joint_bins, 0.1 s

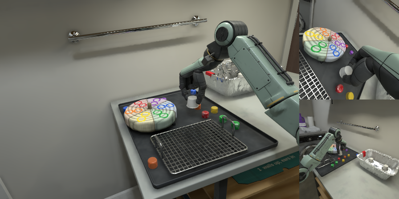R joints -27 16 114 9 -94 -11, 543 296 76, 0 0 -100, 74 67 0, 19, tips 20 29 149, 20 81 150, 8 53 79, -13 50 70. Torso joints 582. Camera -122 405 386, 91 7 -41, 3 -99 -10

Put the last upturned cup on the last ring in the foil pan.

137 134 126 136 123 119 9 128 128 128 128 128 128 128 128 128 128 128 128 128
